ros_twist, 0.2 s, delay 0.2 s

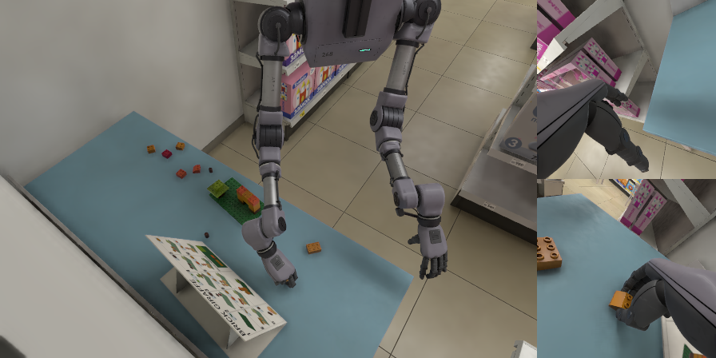R 582 -285 16, 2 2 -100, 81 59 3, 25, tips 14 28 124, 22 68 125, 5 68 125, -12 41 58, -27 39 53. L 621 140 103, 0 0 -100, -100 0 0, 96, tips 15 12 123, 26 -105 124, 5 -106 125, -16 -106 122, -40 -102 103. Base. Camera 1016 -359 1121, -61 5 -79, 14 99 -4

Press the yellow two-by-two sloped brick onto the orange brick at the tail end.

right_twist: {linear: {x: 0.000, y: -0.001, z: 0.028}, angular: {x: 0.00, y: 0.00, z: 0.00}}
right_gripper: {position: 0.010}
right_thumb: {thumb_x: 0.000, thumb_y: -0.011, thumb_z: 0.010}
right_index: {index_x: 0.000, index_y: 0.005, index_z: 0.001}
right_middle: {middle_x: 0.000, middle_y: 0.005, middle_z: 0.000}
right_ring: {ring_x: -0.001, ring_y: 0.005, ring_z: -0.005}
right_little: {little_x: 0.000, little_y: 0.000, little_z: 0.000}
left_twist: {linear: {x: 0.000, y: 0.000, z: 0.000}, angular: {x: 0.00, y: 0.00, z: 0.00}}
left_gripper: {position: 0.096}
left_thumb: {thumb_x: 0.000, thumb_y: 0.000, thumb_z: 0.000}
left_index: {index_x: 0.000, index_y: 0.000, index_z: 0.000}
left_middle: {middle_x: 0.000, middle_y: 0.000, middle_z: 0.000}
left_ring: {ring_x: 0.000, ring_y: 0.000, ring_z: 0.000}
left_little: {little_x: 0.000, little_y: 0.000, little_z: 0.000}
cmd_vel: {linear: {x: 0.000, y: 0.000}, angular: {z: 0.00}}
